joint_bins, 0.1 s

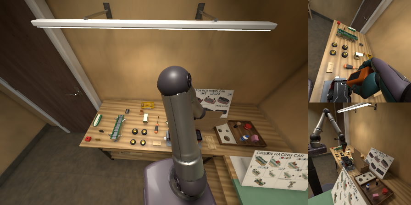R joints -13 36 -49 126 -97 -63 38, 400 -63 255, 0 0 -100, 68 74 0, 36, tips 17 19 124, 20 70 125, 4 70 125, -13 66 121, -28 103 103. Torso joints 861. Base. Camera 20 142 926, 67 -10 -73, -15 -99 0

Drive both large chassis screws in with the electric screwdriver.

128 128 128 128 128 128 128 56 127 128 129 128 127 128 128 128 128 128 128 128 128 128 128 128 128 128 128
